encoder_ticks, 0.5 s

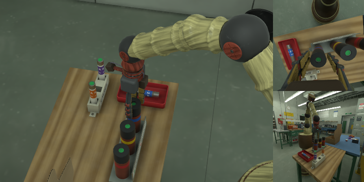R joints 34 18 24 90 0 48 163, 523 -326 153, 0 0 -100, 29 96 0, 64. Torso joints 256. Base. Camera 411 629 1399, 7 -63 -77, -100 -9 -1
2431,2253,2321,3069,2049,2594,3906,64,256,0,0,2048

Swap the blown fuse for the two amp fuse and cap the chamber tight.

2431,2254,2324,3064,2051,2600,3151,64,256,0,0,2048
